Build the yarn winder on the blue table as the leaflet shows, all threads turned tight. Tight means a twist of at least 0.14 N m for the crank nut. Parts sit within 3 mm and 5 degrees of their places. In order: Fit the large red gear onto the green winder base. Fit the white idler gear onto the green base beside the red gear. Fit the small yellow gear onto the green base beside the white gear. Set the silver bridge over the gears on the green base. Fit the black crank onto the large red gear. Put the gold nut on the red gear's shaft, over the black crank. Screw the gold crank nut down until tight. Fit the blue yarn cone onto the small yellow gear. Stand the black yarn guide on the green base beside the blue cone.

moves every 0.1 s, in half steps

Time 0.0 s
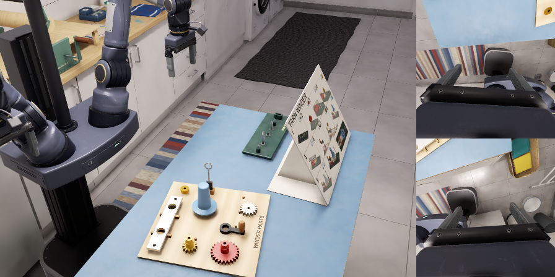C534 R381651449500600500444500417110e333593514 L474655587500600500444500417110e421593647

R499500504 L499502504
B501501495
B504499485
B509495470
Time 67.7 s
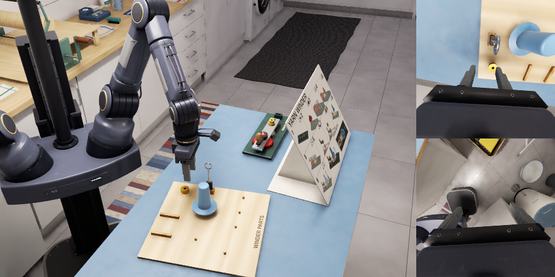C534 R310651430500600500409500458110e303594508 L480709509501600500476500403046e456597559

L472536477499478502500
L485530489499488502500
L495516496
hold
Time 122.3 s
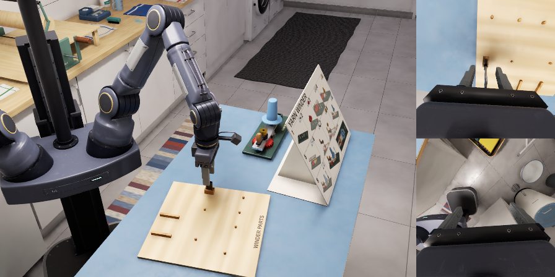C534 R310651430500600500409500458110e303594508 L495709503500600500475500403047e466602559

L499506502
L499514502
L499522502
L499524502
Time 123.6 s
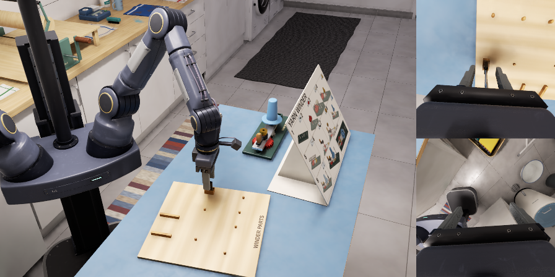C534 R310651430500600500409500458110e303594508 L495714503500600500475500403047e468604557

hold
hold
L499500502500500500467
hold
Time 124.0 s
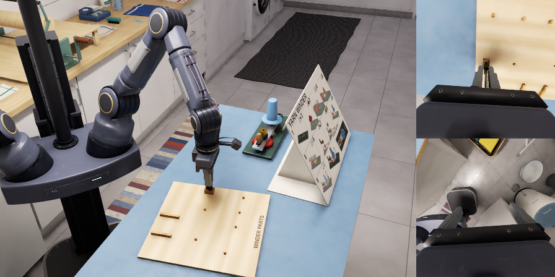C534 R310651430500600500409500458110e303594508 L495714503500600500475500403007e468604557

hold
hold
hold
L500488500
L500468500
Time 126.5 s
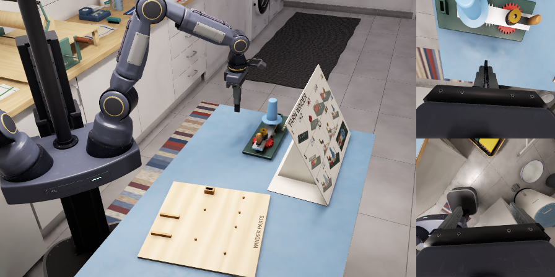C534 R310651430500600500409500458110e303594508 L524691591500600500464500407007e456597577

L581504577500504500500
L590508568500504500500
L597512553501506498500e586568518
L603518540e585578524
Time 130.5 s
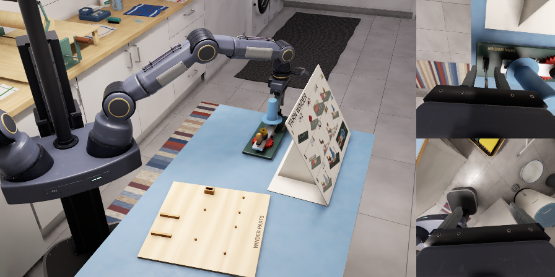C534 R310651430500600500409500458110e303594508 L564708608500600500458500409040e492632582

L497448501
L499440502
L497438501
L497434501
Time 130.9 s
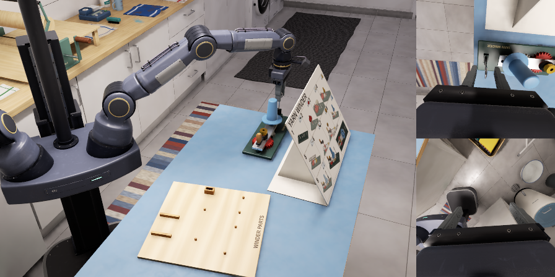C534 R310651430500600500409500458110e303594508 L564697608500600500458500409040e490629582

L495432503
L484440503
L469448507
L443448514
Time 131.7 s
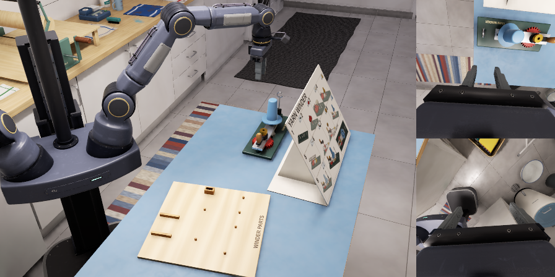C534 R310651430500600500409500458110e303594508 L543677613501600500458500409040e474609581

L457498510
L477504507
hold
hold
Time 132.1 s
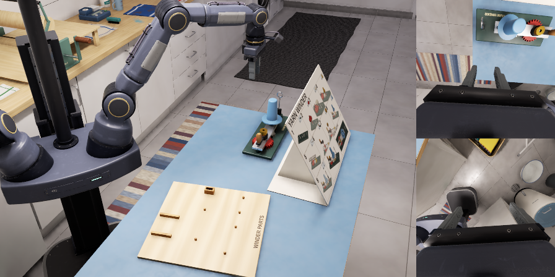C534 R310651430500600500409500458110e303594508 L539677614500600500458500409040e469606581

hold
hold
hold
hold
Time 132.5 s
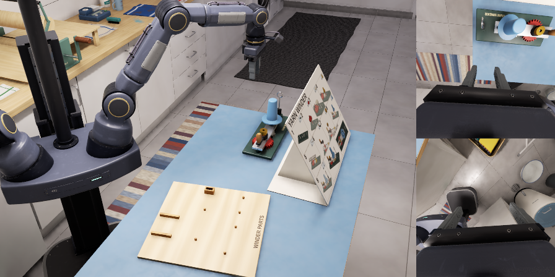C534 R310651430500600500409500458110e303594508 L539677614500600500458500409040e470606581

hold
hold
hold
hold
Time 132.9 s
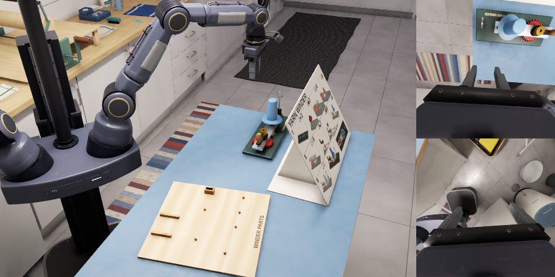C534 R310651430500600500409500458110e303594508 L539677614500600500458500409040e470606581

done
